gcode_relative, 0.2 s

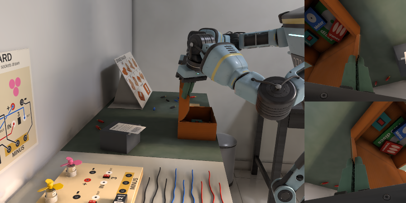R 566 -132 966, 21 27 -94, -79 61 0, 2. L 562 138 968, 22 -27 -94, 77 63 0, 2. Base. Camera 555 1207 1232, 12 -96 -26, -99 -13 1

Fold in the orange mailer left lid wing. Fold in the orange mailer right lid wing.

T1 G91 G1 X-7.5 Y8.0 Z0.2 A0.1 B-0.3 C-15.9 S0.0
T2 G91 G1 X-7.8 Y-8.1 Z-0.4 A0.0 B-0.2 C15.8 S0.2
